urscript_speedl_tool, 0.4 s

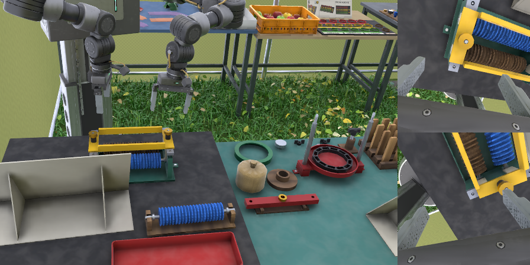R -284 715 1278, 0 100 0, -1 0 -100, 110. L -52 725 1277, -13 98 -12, -96 -16 -24, 110. Base. Camera 957, 4 54 84, 100 -7 0

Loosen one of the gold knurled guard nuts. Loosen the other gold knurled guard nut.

speedl(in_tool([-0.023, 0.090, 0.030, 0.01, 0.00, 1.66]), a=5) # right
rq_move(0) # right
speedl(in_tool([0.035, 0.007, 0.027, 0.22, -0.13, 0.10]), a=5) # left
rq_move(0) # left
set_base([0.000, 0.000, 0.000])
